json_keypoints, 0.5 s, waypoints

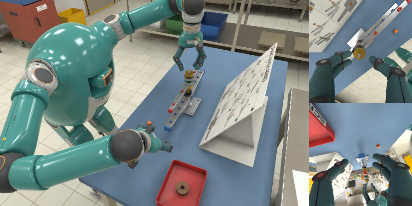R 504 -193 112, -5 72 -70, -99 8 15, 58, tips 0 -38 146, 12 37 146, -12 37 147. L 500 117 207, 0 0 -100, -77 -64 0, 41, tips 0 29 145, 12 -29 147, -12 -29 146. Base. Camera 716 -601 663, -35 67 -66, 90 44 -4
{"right": {"points": [509.9, -279.0, 195.7, 542.8, -196.1, 106.5, 466.2, -189.9, 117.9], "thumb": [0.0, -37.9, 145.9], "index": [11.5, 37.0, 146.4], "middle": [-11.5, 36.8, 146.7]}, "left": {"points": [499.8, 116.2, 327.4, 476.2, 97.1, 207.3, 523.3, 136.4, 207.5], "thumb": [0.0, 29.3, 145.1], "index": [11.5, -29.1, 146.6], "middle": [-11.5, -29.2, 146.2]}, "base": [0.0, 0.0, 0.000]}

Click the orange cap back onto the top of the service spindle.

{"right": {"points": [510.0, -278.6, 196.3, 542.8, -196.1, 106.7, 466.2, -189.8, 118.1], "thumb": [0.0, -38.1, 145.9], "index": [11.5, 37.0, 146.8], "middle": [-11.5, 37.0, 146.4]}, "left": {"points": [453.2, 59.2, 340.1, 449.1, 28.6, 220.1, 457.1, 90.0, 220.2], "thumb": [0.0, 28.7, 145.0], "index": [11.5, -28.7, 146.6], "middle": [-11.5, -29.6, 146.1]}, "base": [0.5, 0.0, 0.000]}
